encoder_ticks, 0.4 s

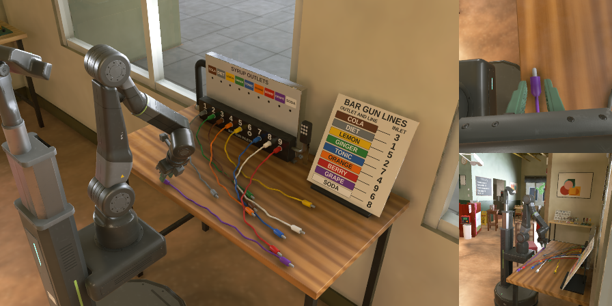R joints 6 14 120 37 56 -120, 308 32 36, 0 50 -87, 100 -1 0, 27. Torso joints 334. Base. Camera -513 -1095 1061, 59 58 -56, 70 -72 0
2121,2210,3411,2470,2680,683,27,334,0,0,2048

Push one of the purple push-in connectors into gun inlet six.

2124,2238,3420,2484,2651,653,27,334,0,0,2048
